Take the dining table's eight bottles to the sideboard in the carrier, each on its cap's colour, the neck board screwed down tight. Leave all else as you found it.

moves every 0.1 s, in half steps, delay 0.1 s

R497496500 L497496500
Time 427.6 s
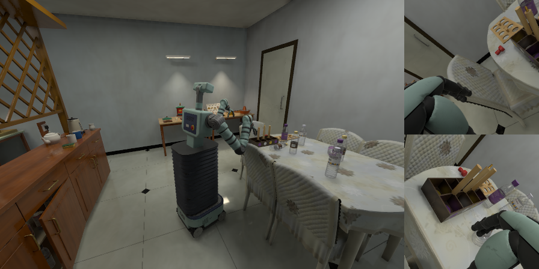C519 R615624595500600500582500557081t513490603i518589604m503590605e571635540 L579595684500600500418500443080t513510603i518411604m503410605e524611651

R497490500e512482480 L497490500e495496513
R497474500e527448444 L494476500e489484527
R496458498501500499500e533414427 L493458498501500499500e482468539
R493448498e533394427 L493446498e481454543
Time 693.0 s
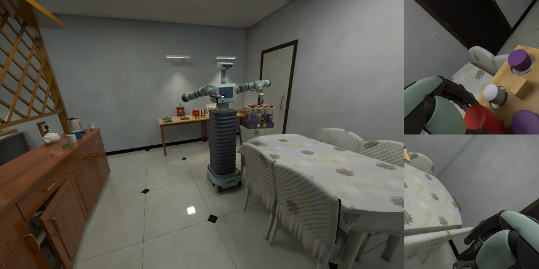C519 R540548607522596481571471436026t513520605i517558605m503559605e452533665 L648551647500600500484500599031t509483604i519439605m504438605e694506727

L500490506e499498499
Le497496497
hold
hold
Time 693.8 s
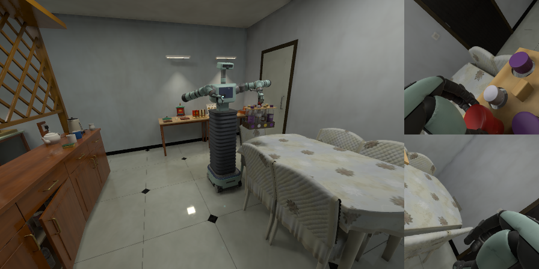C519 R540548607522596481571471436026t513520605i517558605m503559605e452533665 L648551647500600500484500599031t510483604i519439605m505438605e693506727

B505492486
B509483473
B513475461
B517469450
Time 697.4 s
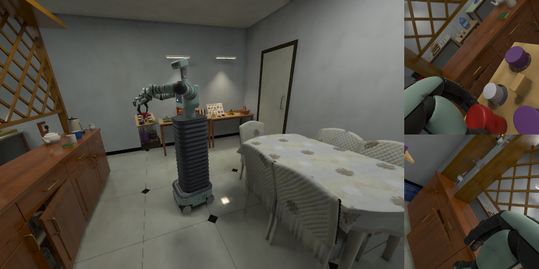C519 R318548661484596476445471421026t513520605i517558605m503559605e365533755 L371552559500600500596500528031t511483604i519439605m505439605e462506525

B527494460
B521495468
B515497477
B509498487
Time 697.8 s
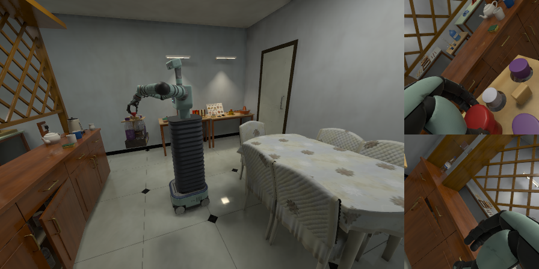C519 R308548674481596478437471428026t513520605i517558605m503559605e367533762 L349552566501600500599499516031t511483604i519440605m505438605e432506522

hold
hold
hold
hold
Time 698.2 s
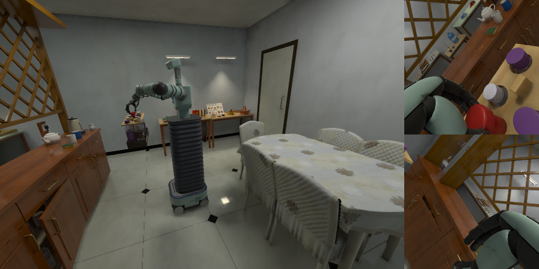C519 R308548676481596478436471429026t513520605i517558605m503559605e367533764 L348551568500600500599500515031t511483604i519439605m505439605e427506522

hold
hold
hold
hold
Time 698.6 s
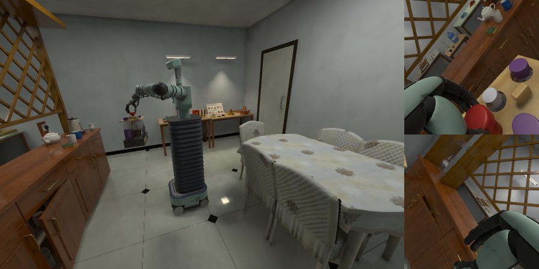C519 R307548675481596478436471429026t513520605i517558605m503559605e366533763 L347552567501600500599499515031t511483604i519440605m505438605e427506522

hold
hold
hold
hold
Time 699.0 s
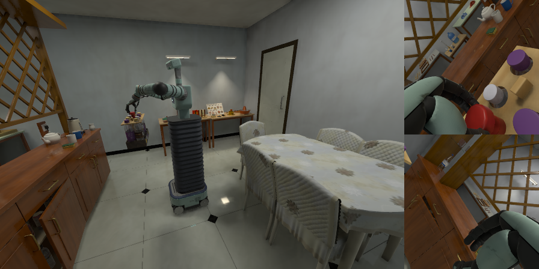C519 R308548676481596478436471429026t513520605i517558605m503559605e366533763 L348551568500600500599500515031t511483604i519439605m505439605e427506522

hold
hold
hold
Lt507458480i498521493 B502500500
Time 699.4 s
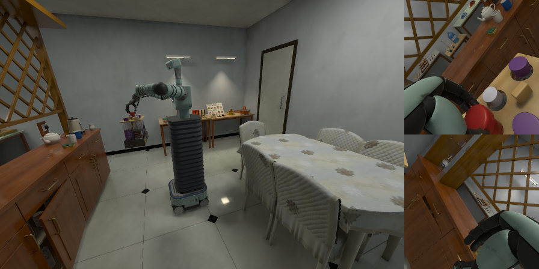C519 R307548675481596478436471429026t513520605i517558605m503559605e366533763 L347552568501600500599499515031t511483604i519440605m505438605e427506522

B509500500
B521499500
B533499500
B543499500
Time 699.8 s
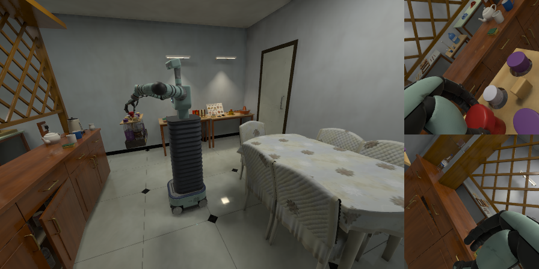C519 R304547674480595478436470429026t513520605i517558605m503559605e362533762 L344551567500600500599500515031t512483604i519439605m505439605e422506521

B551498500
B555498500
B555498500
B552498500
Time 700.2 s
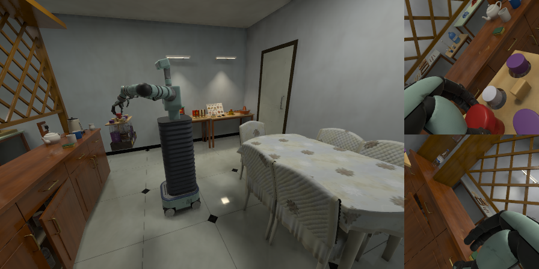C519 R275549666481596478436471429026t513520605i517558605m503559605e335533754 L315552558501600500599499515031t512483604i519439605m505439605e396506513

B546499500
B537499499
B526499499
B514499500
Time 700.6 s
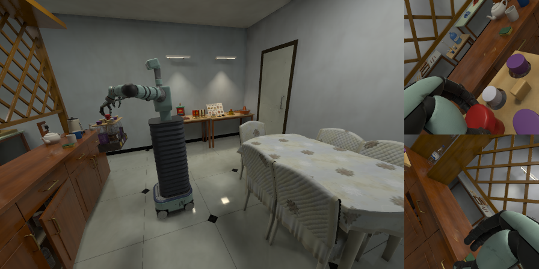C519 R260548661481596478435471429026t513520605i517558605m503559605e320533750 L299552553501600500599499515031t512483604i519439605m505439605e380505507

hold
hold
B501500500
B503500500
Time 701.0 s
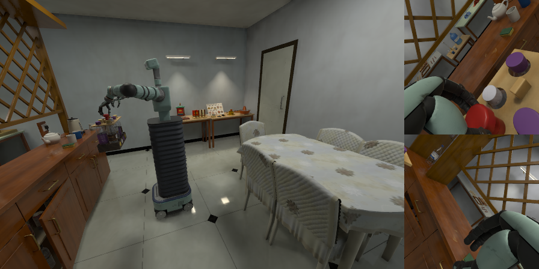C519 R261547662480596478436470429026t513520605i517558605m503559605e319533749 L300551554500600500599500515031t513483604i519439605m505439605e379506507

B504500500
B505500500
B506500500
B507500500
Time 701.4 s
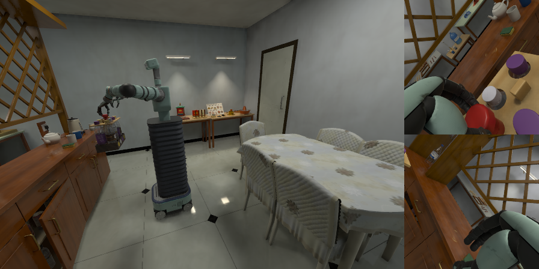C519 R257548660481596478436471429026t513520605i517558605m503559605e317533748 L297552553501600500599499515031t513483604i519439605m505439605e377506507

B508500500
B508500500
B508500500
B509500500
